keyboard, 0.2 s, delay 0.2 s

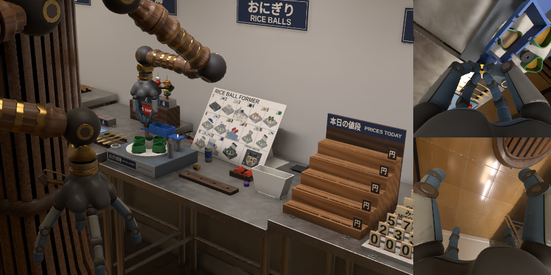R -261 643 1113, 0 100 0, 92 0 39, 195, tips 0 -110 179, 109 0 179, 0 109 179, -109 0 179. L -257 723 2338, 0 100 1, 68 1 -74, 14, tips 0 17 179, 16 -1 179, 0 -17 179, -16 -1 178. Base. Camera 883, 0 33 95, 100 -1 0

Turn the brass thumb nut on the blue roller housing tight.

L> e24 z3 index 1 1 1 ring -1 1 0
